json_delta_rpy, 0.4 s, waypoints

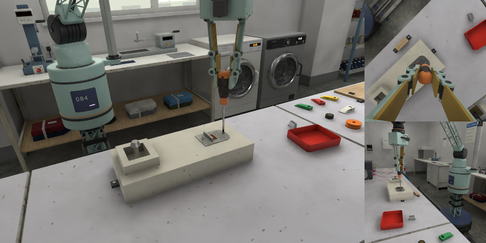R 884 364 249, 0 0 -100, 78 63 0, 31. Camera 1455 -29 461, -82 36 -45, 43 90 -5

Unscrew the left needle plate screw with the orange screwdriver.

{"arm": {"position": {"x": 0.7, "y": 2.1, "z": -1.0}, "rotation": {"roll": -0.1, "pitch": 0.0, "yaw": 38.7}, "grip": 0.01}}
